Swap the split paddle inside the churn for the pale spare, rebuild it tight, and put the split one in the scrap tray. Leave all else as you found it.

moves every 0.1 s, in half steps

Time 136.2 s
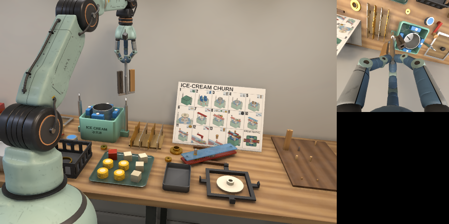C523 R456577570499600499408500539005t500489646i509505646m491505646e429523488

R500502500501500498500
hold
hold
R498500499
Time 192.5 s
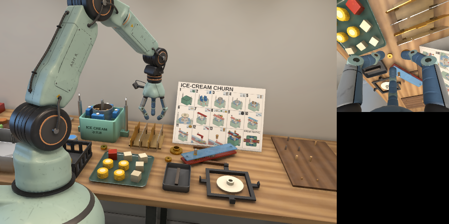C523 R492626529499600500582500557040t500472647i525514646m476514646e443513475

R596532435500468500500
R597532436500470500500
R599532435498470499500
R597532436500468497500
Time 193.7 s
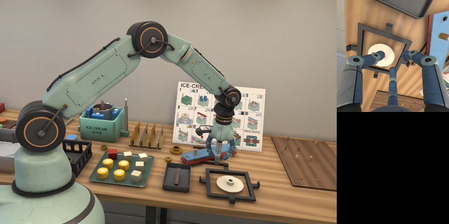C523 R556647485499600500526500597040t500472647i525514646m476514646e485535464

R574524451500476497500
R553516466500484497500
R531510479500490500500
R513504490
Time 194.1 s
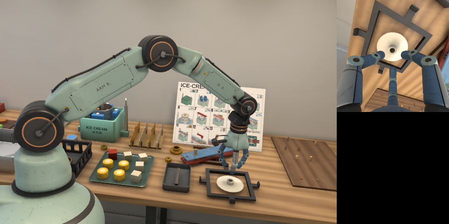C523 R566651478499600501515500599040t500472647i525514646m476514646e493544460

hold
R500500500500500497500
hold
hold
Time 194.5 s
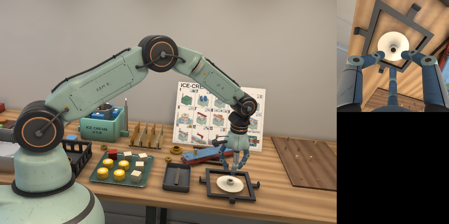C523 R566651478500600501514499599040t500472647i525514646m476514646e493544460

R502512501
R502528504
R502550504
R502564501499500502500
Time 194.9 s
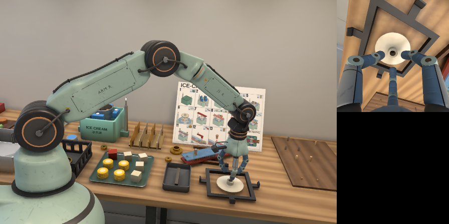C523 R567659478500600500514500599040t500472647i525514646m476514646e495547460

R502556501
R500538500
R500518500
R500504500
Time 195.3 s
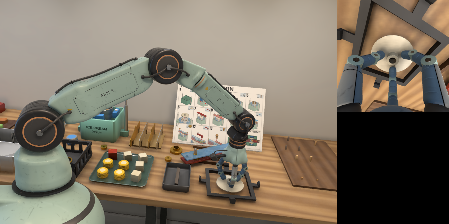C523 R567666478499600500515500599040t500472647i525514646m476514646e497553461

hold
Rt500512500i491495500m510494500
hold
Rt500505500i491495500m506496500
Rt500504500i499499500
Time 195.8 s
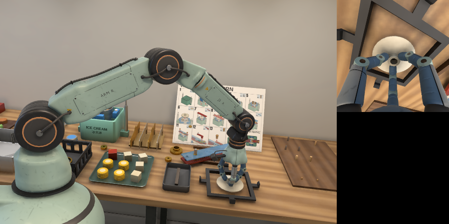C523 R567666478499600500515500599024t500481647i518511647m483510647e497553461

Rt500504498i496498498m505497497
Rt500509496i492495495m510495495
Rt500510495i488493493m513493493
Ri488493494
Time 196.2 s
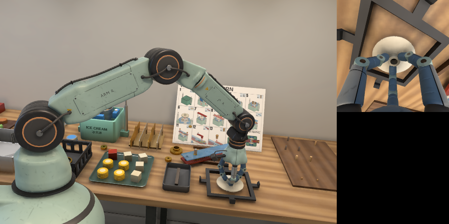C523 R567666478499600500515500599022t500483646i518510646m484509646e497553461

hold
hold
R500488500
R499472502
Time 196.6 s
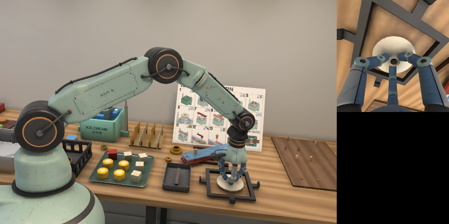C523 R567664478499600500515500599021t500483646i517510646m484509646e497552461

R490456505
R477448514
R451452532
R430460548
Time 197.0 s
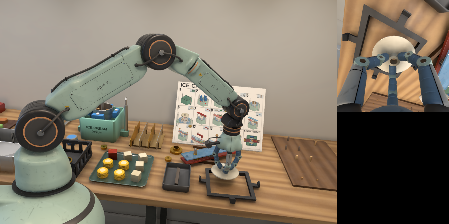C523 R559654483500600500515500599021t500483646i517510646m484509646e491543463

R413462557
R404460565502500501500
R401460565
R403460564
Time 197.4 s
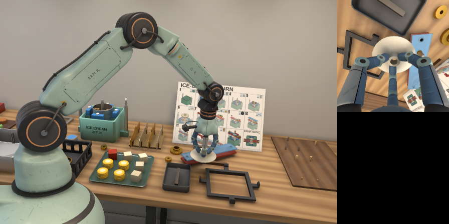C523 R539645497500600500515500599021t500483646i517510646m484509646e477530469

R405460564
R403458567
R401458565
R401458565
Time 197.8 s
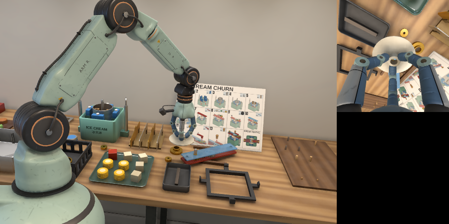C523 R517636512500600500515500599021t500483646i517510646m484509646e462520473

R405460564
R404460565
R405460564
R405460564m513495494
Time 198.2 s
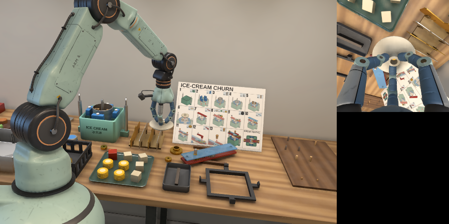C523 R496627526500600500515500599021t500483646i517510646m484509646e448514474

R404460565
R403458567
R404458565
R404458565
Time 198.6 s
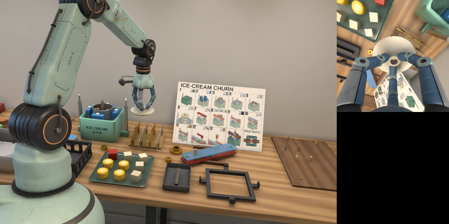C523 R475618541500600500515500599021t500483646i518510646m484510646e438512475

R403460564
R403462567
R403472567
R402484568
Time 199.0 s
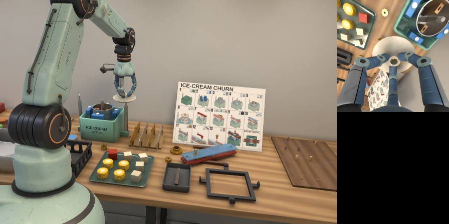C523 R453611556499600500514500599021t500483646i518510646m484510646e430512478

R399498568
R403512564
R412522559
R428528549
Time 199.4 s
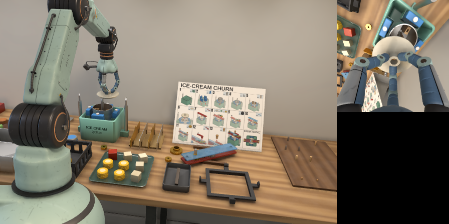C523 R433614569499600499514501599021t500483646i518510646m484510646e424518487

R452524535
R472516521
R488508508
Rm512493494
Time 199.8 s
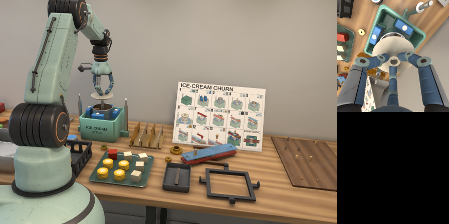C523 R427617573499600500514501599021t500483646i518510646m484510646e421522492

hold
hold
R500500500
R500504500
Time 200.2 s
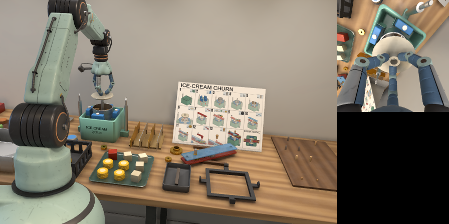C523 R427617573499600500514500599021t500483646i518510646m484509646e421522492

R498508499
R500508497
R501508498
R501510498
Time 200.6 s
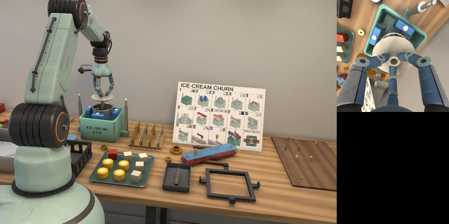C523 R427619573499600500514500599021t500483646i518510646m484509646e421522492

R500510500
R500510500
R500510500
R500510500
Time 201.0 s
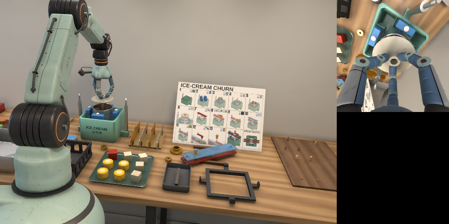C523 R427621573499600500514501599021t500483646i518510646m484509646e421523493

R500510500
R500510500
R500510500
R500510500
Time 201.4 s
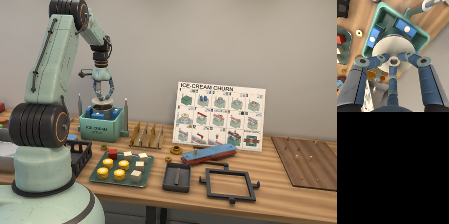C523 R427623573499600500514500599021t500483646i518510646m484509646e421524493

R500510500
R500510500
R500512500
R500512500
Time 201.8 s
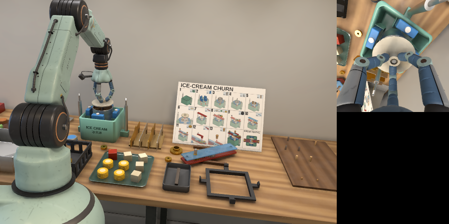C523 R427626573499600500514501599021t500483646i518510646m484509646e421525494

R500510500
R500510500
R500510500
R500510500
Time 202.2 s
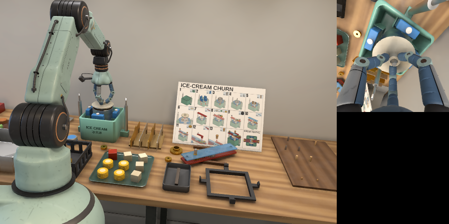C523 R427629573499600500514501599021t500483646i518510646m484509646e421525495

R500510500
R500510500
R500510500
R500510500
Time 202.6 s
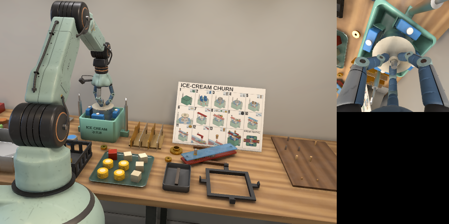C523 R427631573499600500514500599021t500483646i518510646m484509646e421526496

R500510500
Ri487494494m512495494
hold
hold
R500500500
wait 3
Rt500505498i492496497m508497497
R500504500t500501500i499499500m501499500
Rt500498500i501501500m499501500
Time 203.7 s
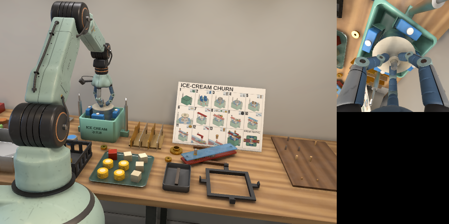C523 R427631573499600500514500599023t500482646i518511646m483510646e421526496

Rt500496500i503502500m497502500
Rt500491500i506504500m494504500
Rt500491500i507504500m493504500
Rt500492500i507503500m492504500
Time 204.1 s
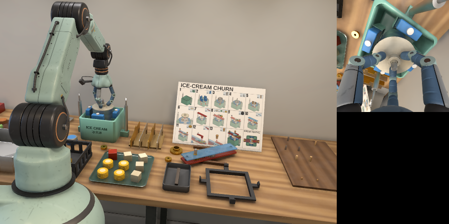C523 R427632573499600500514500599035t500475646i523514646m479513646e421527496

Ri506502500m494503500
Rt500499500i503501500m495502500
Ri499499500m499500500
R500496500t500505499i493496498m507496498
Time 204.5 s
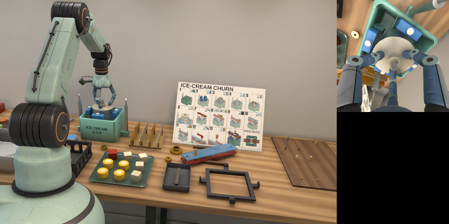C523 R427632573499600500514500599044t500471646i526515646m473515646e421527496

R500482500t500508497i488493496m512493496
R501464498t500509497i488493496m513493496
R508444497500504500500t500497501i503502502m497502502
R521432491500512500500t500484503i515509504m484509504
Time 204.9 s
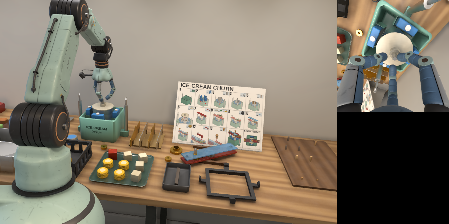C523 R429622572499600500517500599029t500476645i519511645m481511644e422524494

R544436483500526500500t500472502i526515503m473515503
R569448472500540500500t500471501i527516501m473516501
R587466464498550499500t500480500i519511500
R595482460498554499500
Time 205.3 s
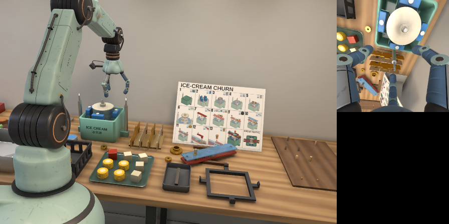C523 R444613566499600500547500588093t500445647i547527647m453527647e426518487

R599492459500558500500
R601502460500558500500
R599514459498556499500
R598524460498556499500
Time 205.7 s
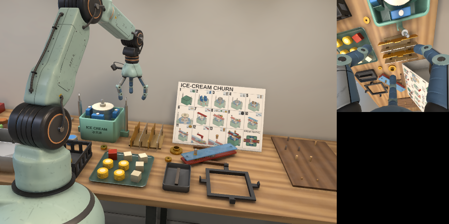C523 R467614556499600500580501560097t500443647i549528647m451528647e434516483

R596534462500554497500
R594540462500554497500
R594538462500554500500
R594538462500554500500
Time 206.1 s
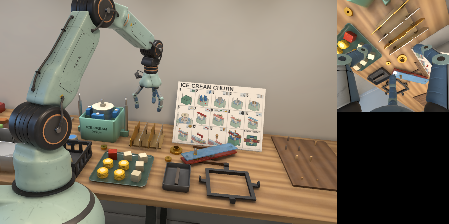C523 R487622548499600500598501522097t500443647i549528647m451528647e443519483

R595540460501554498500
R596540462500554497500
R594538462498554499500
R594540462500554500500
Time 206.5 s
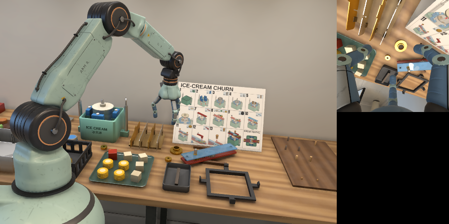C523 R509631539499600500598501480097t500443647i549528647m451528647e455524483

R595540460501554498500
R595538460500554497500
R595538463498554499500
R595540463500554500500
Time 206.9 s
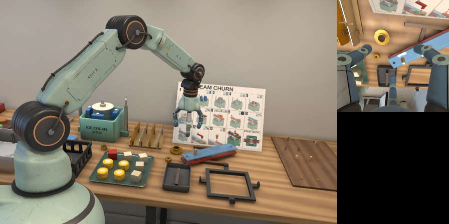C523 R529640530499600500581501442097t500443647i549528647m451528647e468533483

R595540460501554498500
R592538461501552498500
R581534467500546497500
R568528474500538497500
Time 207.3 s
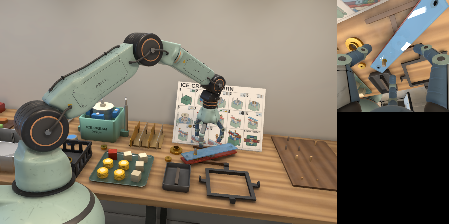C523 R549648522499600500554500416097t500443647i549528647m451528647e481546481

R544518483501526498500
R525510490500514500500
R508504497
hold
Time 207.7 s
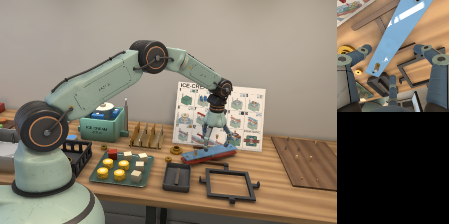C523 R553650520499600500546500411097t500443647i549528647m451528647e485551479

hold
hold
hold
R502514501500502500500
R502532501
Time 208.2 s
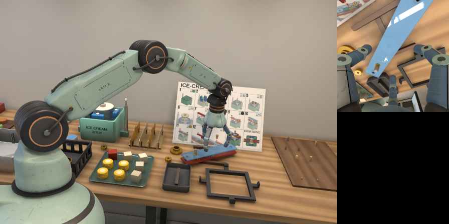C523 R553651520499600500545500411097t500443647i549528647m451528647e485551480

R500558503500502500500
R499572502501504498500
R499562502
R500542500
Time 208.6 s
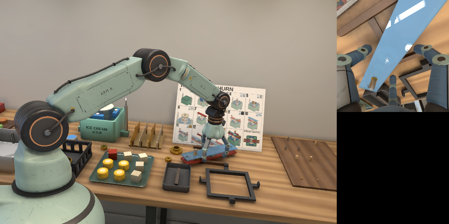C523 R553664520500600500543500410097t500443647i549528647m451528647e488558481

R500520500500500500500
hold
hold
Rt500507500i495497500m505497500
Rt500513500i490494500m510494500
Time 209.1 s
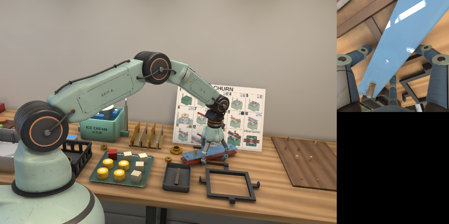C523 R553667520500600500543500410097t500444647i549528647m451528647e488560482

Rt500512500i490494500m510494500
Ri490494500m510494500
Rt500497500i490494500m510494500
Ri489494500m510494500
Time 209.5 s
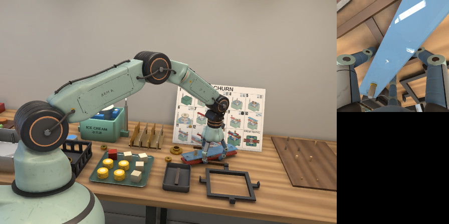C523 R553667520500600500543500410071t500453647i536521647m464521647e488560482

Rt500502500i499499500m500499500
Rt500509499i496497498m505497498
Rt500515498i490494496m511493496
Rt500516497i485491494m516490495
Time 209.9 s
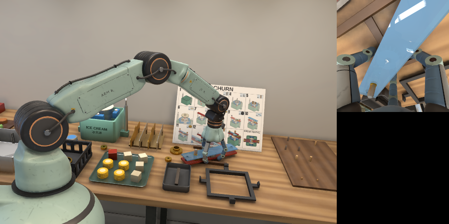C523 R553667520499600500543500410064t500454647i530520646m468520646e488560482

Ri488490496m513490496
Rt500517497i490489497m513489496
Rt500518497i494489498m509488497
Rm508488497
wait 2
Ri495488497m506487497
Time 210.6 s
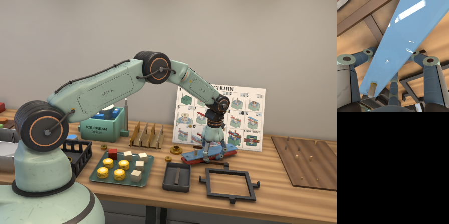C523 R553667520500600500543500410056t500454647i524519645m474519645e488560482

R502496501
R502488501
R499474502t500518496i496488497m505487497
R493458502500496500500
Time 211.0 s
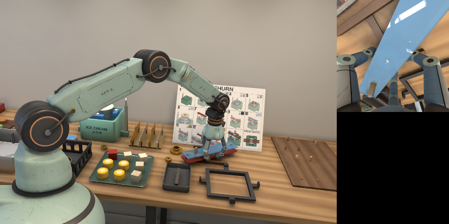C523 R553663521500600500544500410056t500454647i524518645m474518645e488559481

R485446505500490500500
R474448512502484501500i497488497
R462452517502478501500
R452452519500472500500
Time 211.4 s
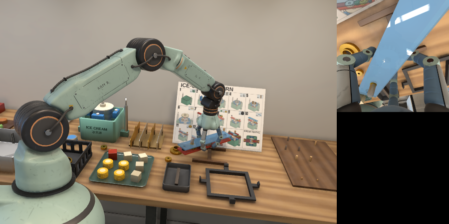C523 R547653524500600501556501417056t500453647i525517645m474518645e483549481

R445450524500470500500i498488498m504487497
R444450525499468502500
R445450524499468502500
R446448522502468501500m502487497
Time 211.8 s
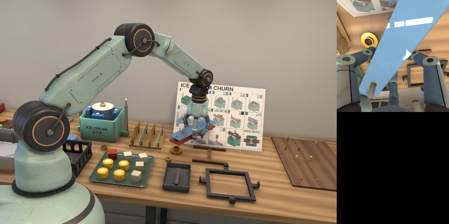C523 R534642529500600500575500433057t500453647i525517645m474518645e474539483

R446450522502468501500
R445450524500468500500
R444454525499468502500i499488498
R442456527500466503500
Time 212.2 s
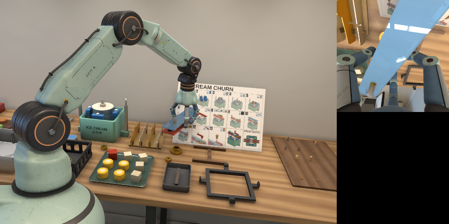C523 R522632535500600500589500454057t500453647i525517646m473517645e465530483

R441462526502466501500
R441466526500466500500
R441468526499464502500
R440470527500464503500
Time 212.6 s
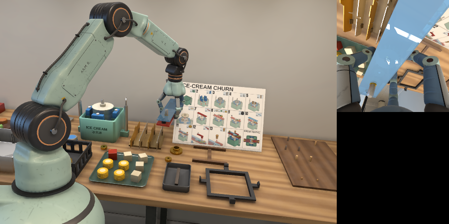C523 R509625541499600500598501480057t500453647i525517646m474517645e456525483

R440472527502466501500
R440474527500464500500
R440474527500464500500
R438474526499464502500
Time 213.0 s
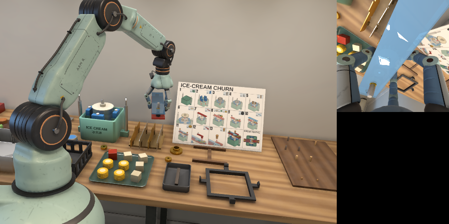C523 R496620547500600500600500507057t500453647i525517646m474517645e449521483

R438472526500464503500
R440472527502464501500
R440474527500464500500
R440476527499466502500
